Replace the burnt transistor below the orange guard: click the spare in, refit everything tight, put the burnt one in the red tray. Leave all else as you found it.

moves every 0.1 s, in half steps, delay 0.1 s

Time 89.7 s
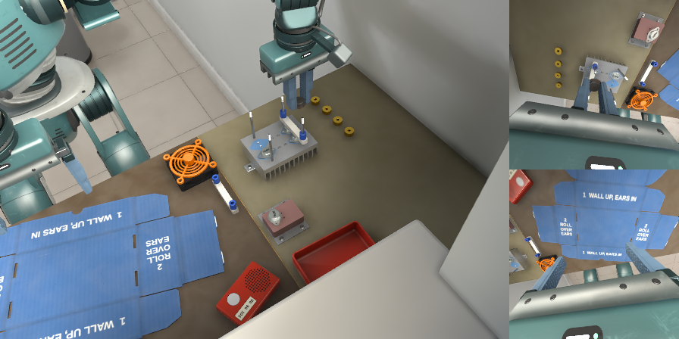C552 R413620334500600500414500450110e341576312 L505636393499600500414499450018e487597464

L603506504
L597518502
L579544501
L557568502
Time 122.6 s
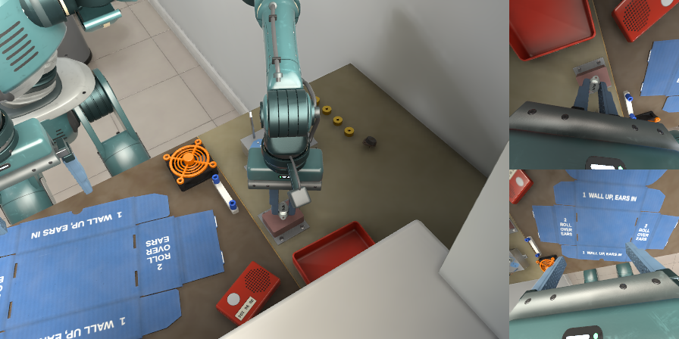C552 R413620334500600500414500450110e341577312 L493660354493600495400493504017e490595430

L497500501500534496500e500492500
L500500500500534496500
L500498500500534496500
L500500500499532497500
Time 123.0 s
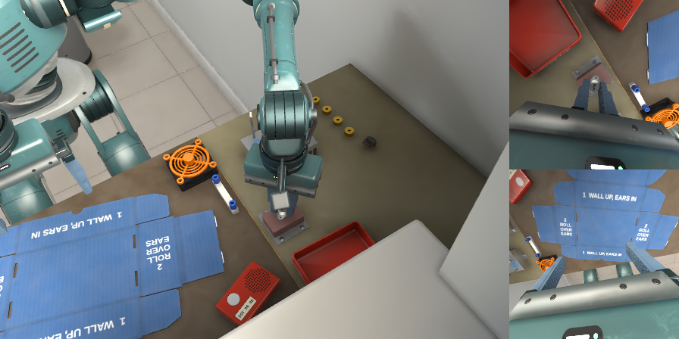C552 R413620334500600500414500450110e341577312 L493660354494600497406496533017e490595429

L498500499501532498500
L500500500502534497500
L499500502500534496500
L499500502500534496500
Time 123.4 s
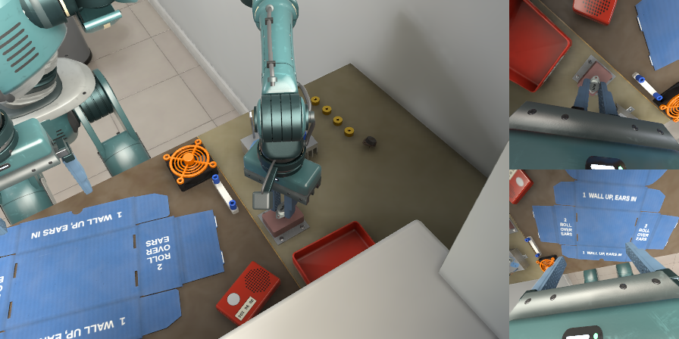C552 R413620334500600500414500450110e341577312 L493659354496600499417497556017e490595428

L500500500500532496500
L500502500499532497500
L500502500499534497500e500492496
L500500500500534496500
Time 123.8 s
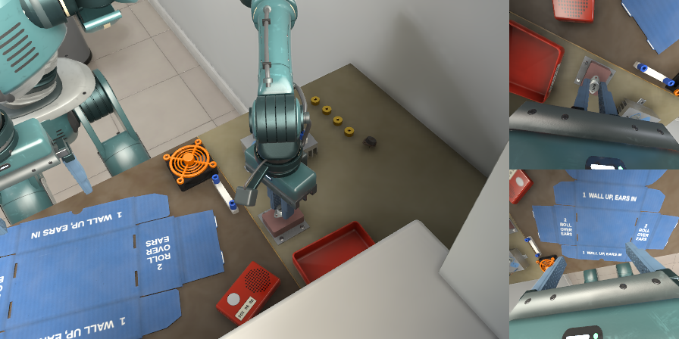C552 R413620334500600500414500450110e341577312 L493660354498600500435499576017e490595428

L498498499500532496500
L500500500501520498500
hold
hold
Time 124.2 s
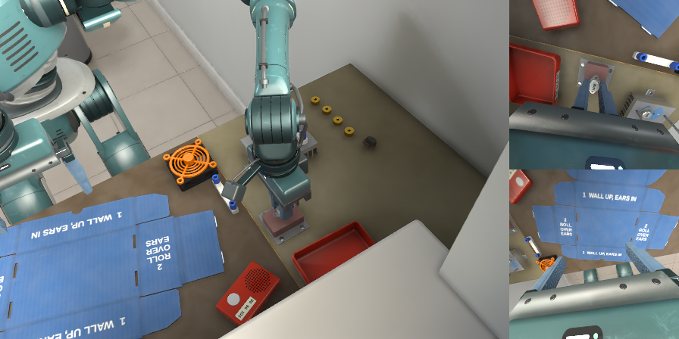C552 R413620334500600500414500450110e341577312 L493660354500600500450500587017e490594428

hold
L499502502
L499504502
L499506502
L500508500
L500510500
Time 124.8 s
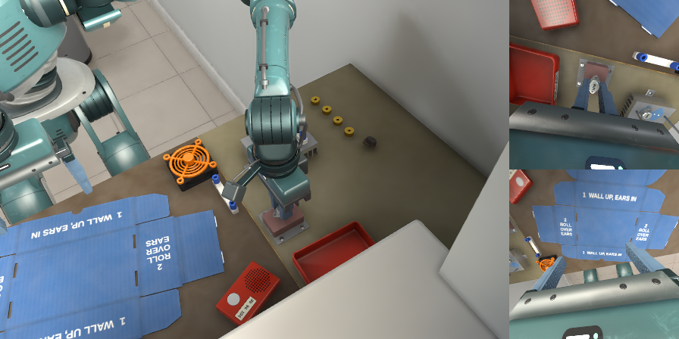C552 R413620334500600500414500450110e341577312 L493660354500600500450500586017e490594428

L500510500
L500508500
L500508500
L500506500
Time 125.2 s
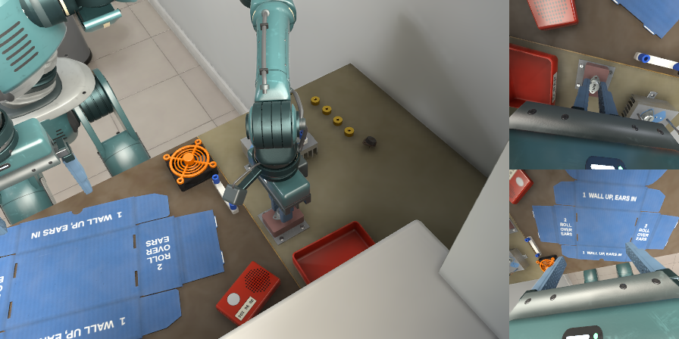C552 R413620334500600500414500450110e341577312 L493662354500600500450500586017e490595428

hold
hold
L500500500500500500510
L500500500500500500507
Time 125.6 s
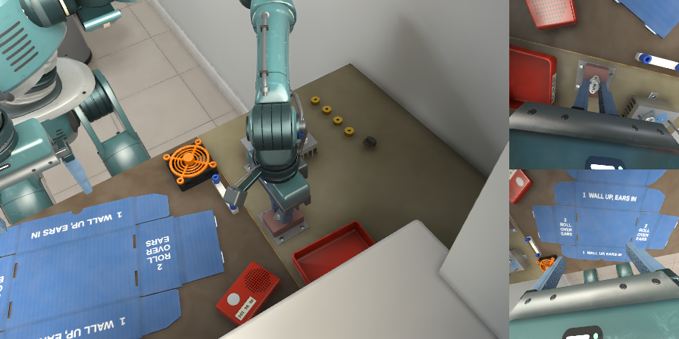C552 R413620334500600500414500450110e341577312 L493663354500600500450500586017e490595428

hold
hold
L500500500500498500500
L500494500500484500500
L500488500500468500500
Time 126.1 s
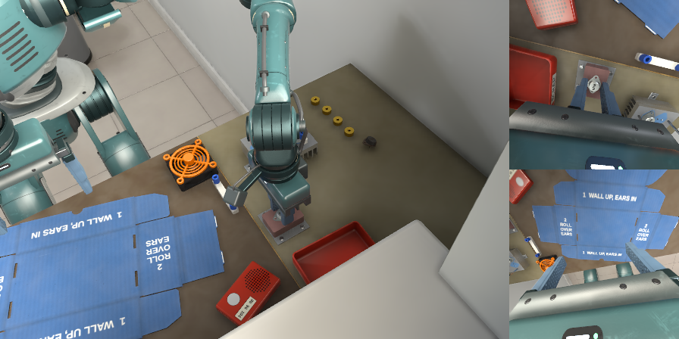C552 R413620334500600500414500450110e341577312 L493663354500600500450500586024e490595428

L500486500499442502500
L500486500499418502500
L500488500500410500500e501492503
L500488500500408500500e500492500
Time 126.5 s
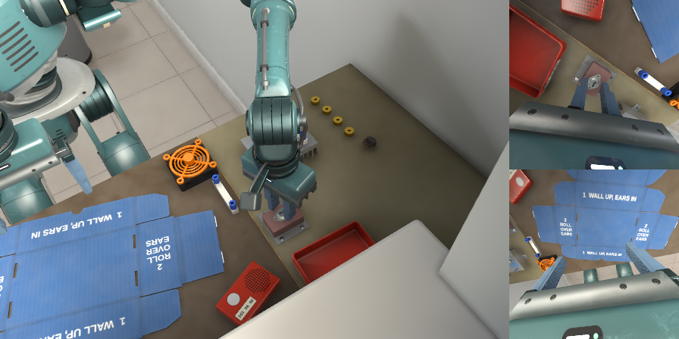C552 R413620334500600500414500450110e341577312 L493660354500600500418500557024e490595428

L500490500500406500500e501492498
L500492500501406503500
L500494500499408502500
L500498500500414500500
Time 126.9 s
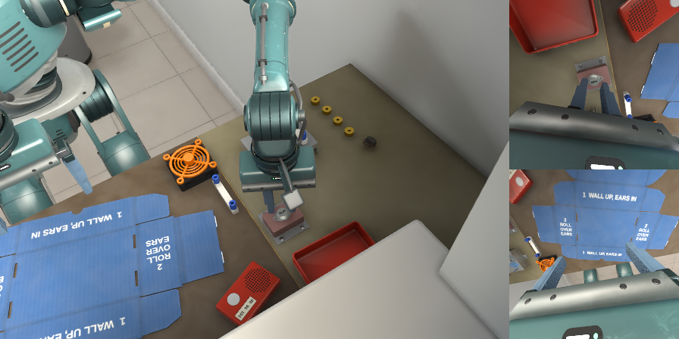C552 R413620334500600500414500450110e341577312 L493658354500600500401500489024e490594428

L500500500500446500500
hold
L500500500500498500500
hold
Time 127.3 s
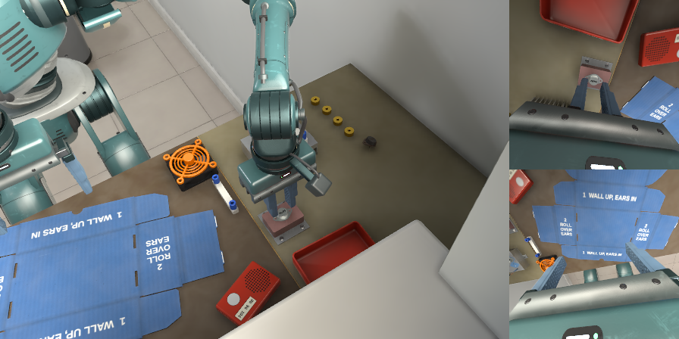C552 R413620334500600500414500450110e341577312 L493658354500600500413500450024e490594428

L500502500
L500512500500498500500
L501524503
L501528503
L500524500
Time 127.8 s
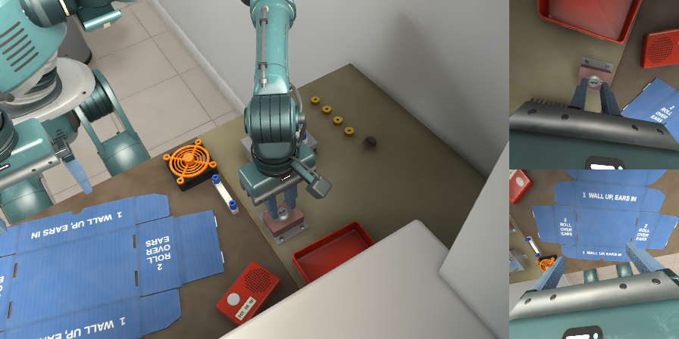C552 R413620334500600500414500450110e341577312 L493661354500600500414500449024e490595428

L498512499
L500504500
hold
L500502500500500500484
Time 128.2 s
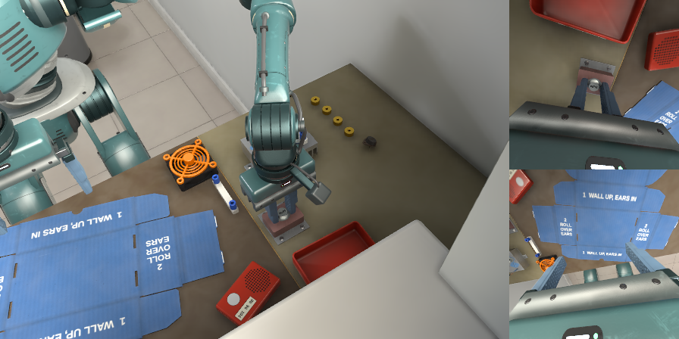C552 R413620334500600500414500450110e341577312 L493664354501600500414500449024e490596428

hold
hold
hold
hold
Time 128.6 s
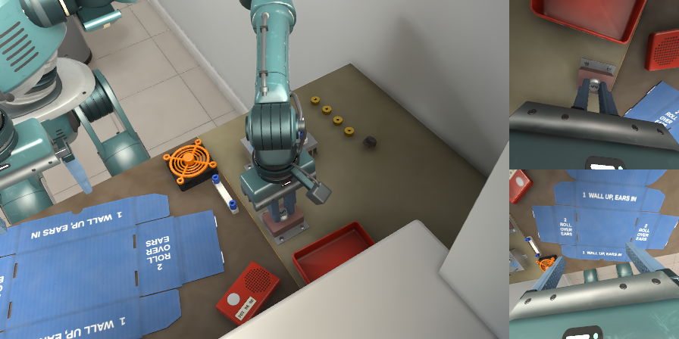C552 R413620334500600500414500450110e341577312 L493664354501600500414500449018e490596428

hold
L500498500
L500496500
L500492500
L500492500
hold
L500498500
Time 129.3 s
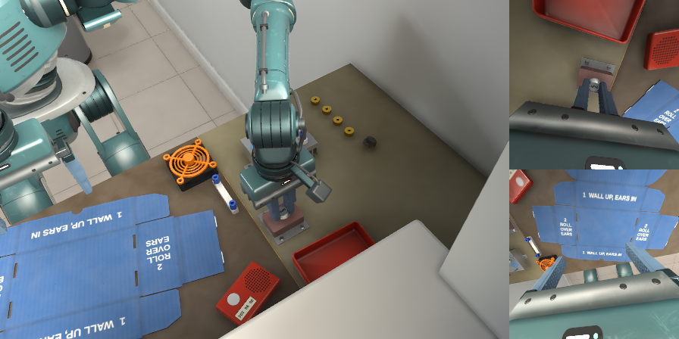C552 R413620334500600500414500450110e341577312 L493662354501600500414500449018e490596428

hold
hold
L500488500
L500474500
L500452500e502478501
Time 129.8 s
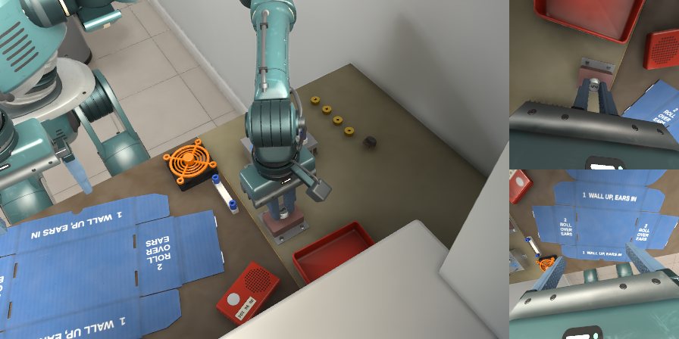C552 R413620334500600500414500450110e341577312 L493661354501600500414500449018e490596429

L499432502502500501500e500470504
L498418511e501468514
L496414523
L488430544
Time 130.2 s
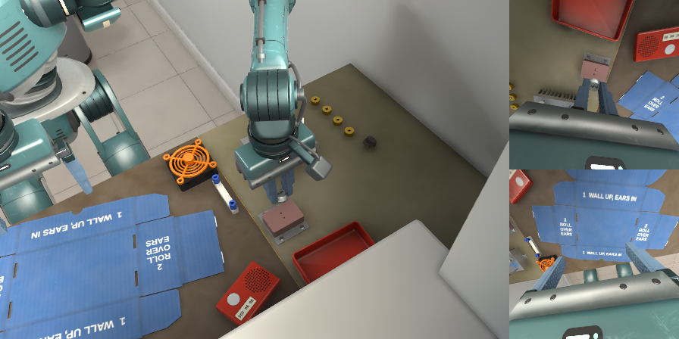C552 R413620334500600500414500450110e341577312 L493647355500600500414500449018e490590430

L482452569
L479476585
L476492595
L475500597
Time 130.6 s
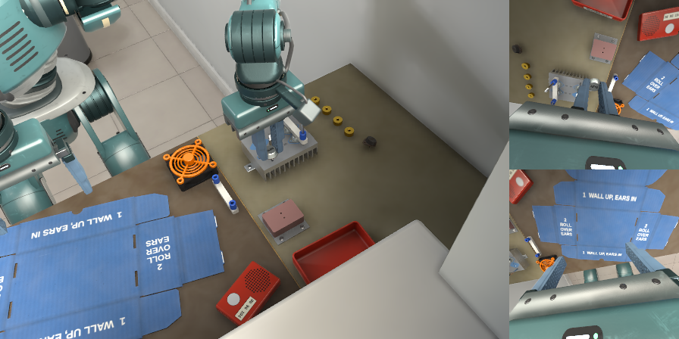C552 R413620334500600500414500450110e341577312 L489636369500600500414500449018e490587444

L477504593500502500500
L480510576
L485518556
L493534531
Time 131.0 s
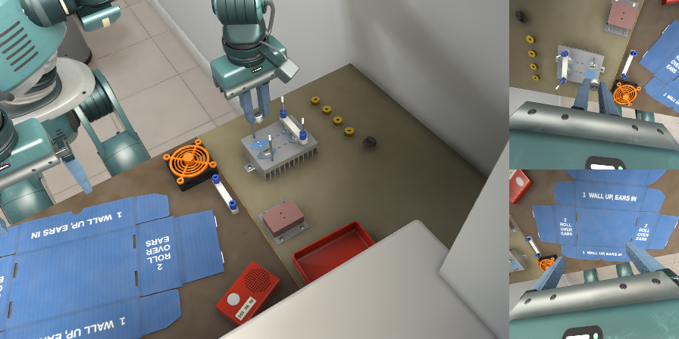C552 R413620335500600500414500450110e341577312 L483636389501600499414500450018e487590463

L498550511
L500564500
L501568498
L500554500
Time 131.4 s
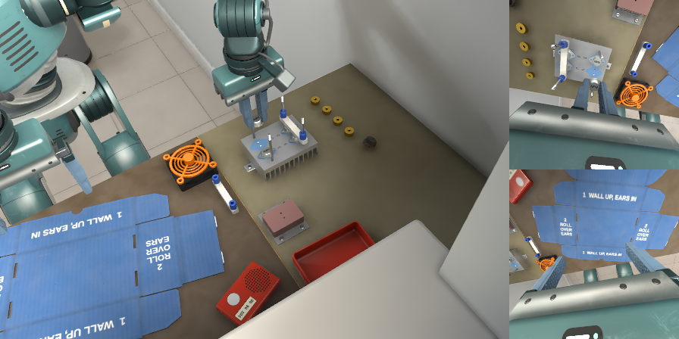C552 R413620334500600500414500450110e341577312 L482645393500600500414500450018e486592467

L500534500
L500516500
hold
hold
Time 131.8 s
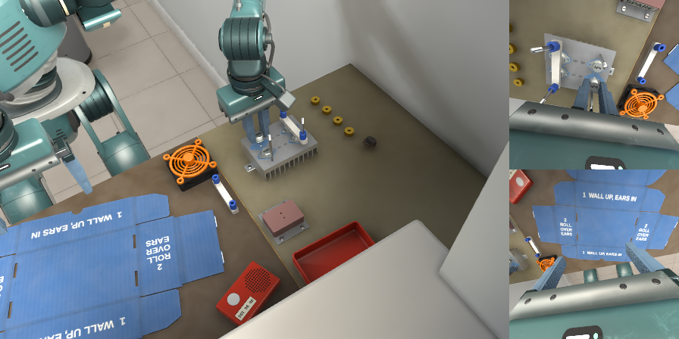C552 R413620334500600500414500450110e341577312 L482655393500600500414500450018e486593467

hold
hold
hold
L501498498
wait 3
L499506502
L499512502
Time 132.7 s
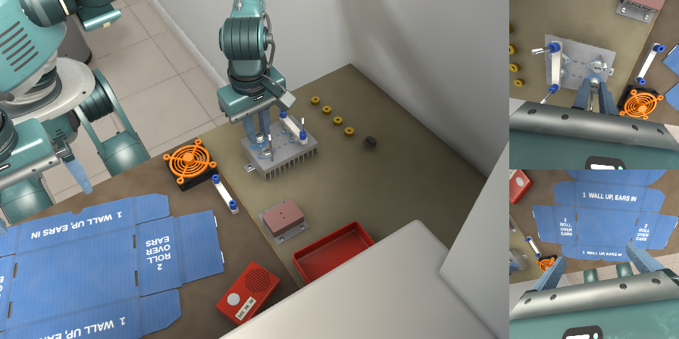C552 R413620334500600500414500450110e341577312 L483655393500600500414500450018e486593467

L499516502
L500518500
L500516500
L500514500
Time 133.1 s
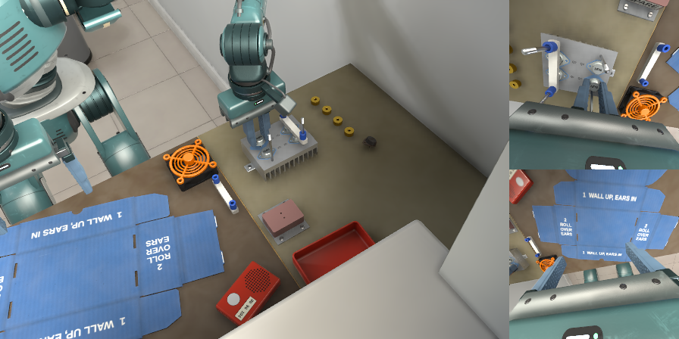C552 R413620334500600500414500450110e341577312 L482658393500600500414500450018e486594467

hold
hold
L500510500
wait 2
L500516500
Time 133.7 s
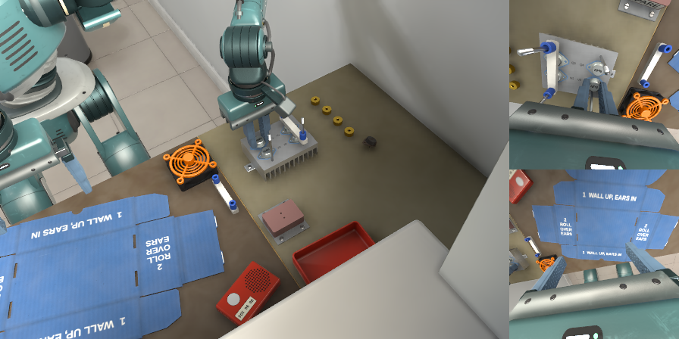C552 R412620335500600500414500450110e341577312 L482659393500600500414500450018e486594467

L500522500
L500526500
L500530500
hold
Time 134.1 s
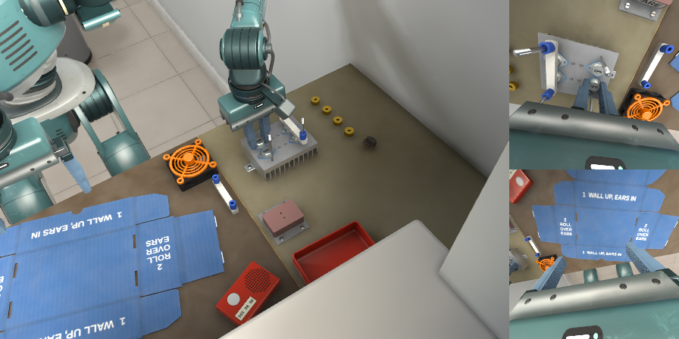C552 R412620335500600499414500450110e341577312 L482660393501600500414500450018e486594467

hold
L500514500
L500504500
L500500500
L500496500
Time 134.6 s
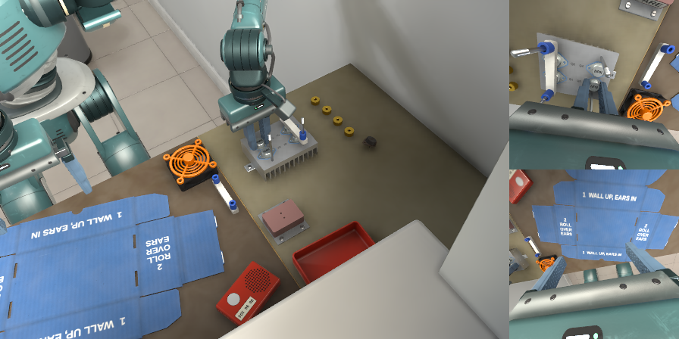C552 R413620334500600500414500450110e341577312 L482660393500600500414500450018e486594467

hold
hold
hold
L500498500500500500510
L500498500500500500506
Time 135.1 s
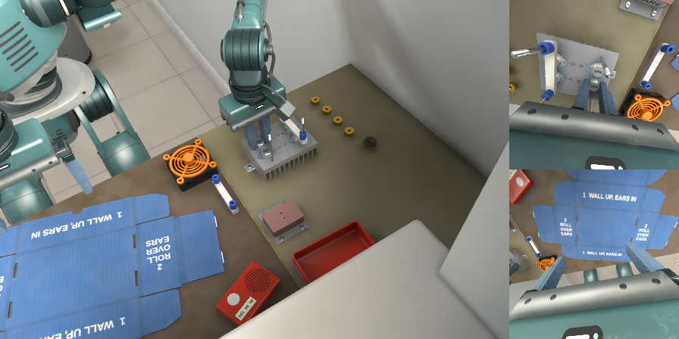C552 R413620334500600500414500450110e341577312 L482660393500600500414500450018e486594467

L500498500
L500488500
L500472500
L500446500
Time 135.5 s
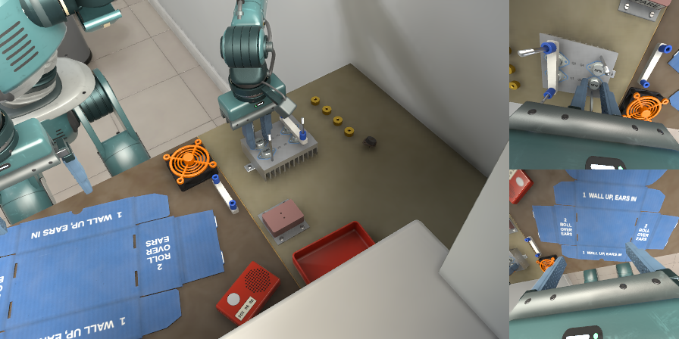C552 R413620334500600500414500450110e341577312 L482658393500600500414500450024e486594467

L499424502
L498420499
Re500502500 L496434495e503484490
L482456475
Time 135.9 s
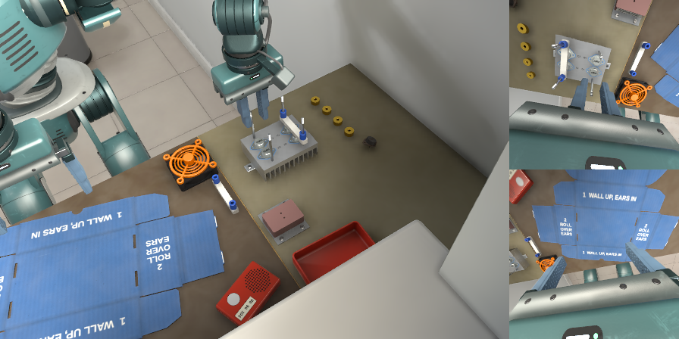C552 R413620335500600500414500450110e341577312 L482642392500600500414500450024e486592467

L466474452
L452490429501500503500
L444504418
L448528424
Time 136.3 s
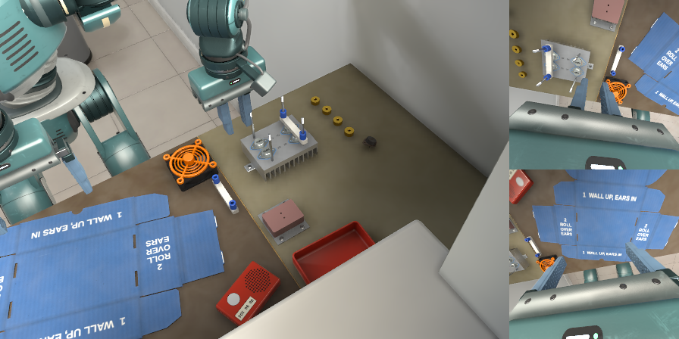C552 R413620335500600500414500450110e341577312 L476637383500600500414500450024e489589456

L457550439e506504429
L473570463e502512457
L489578484e501520479
L498564496e500518493
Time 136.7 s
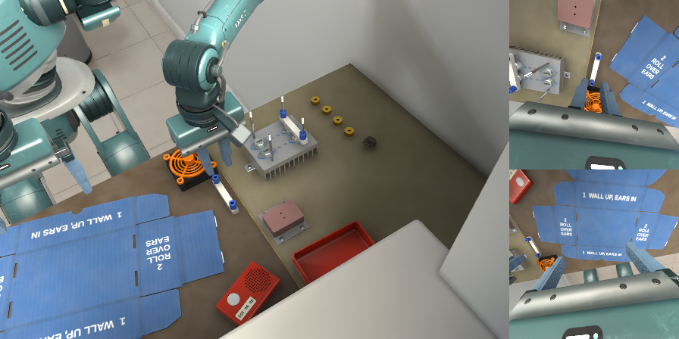C552 R413620334500600500414500450110e341577312 L466649369499600501414500450024e491590440

L501540498
L500516500
hold
L500500500
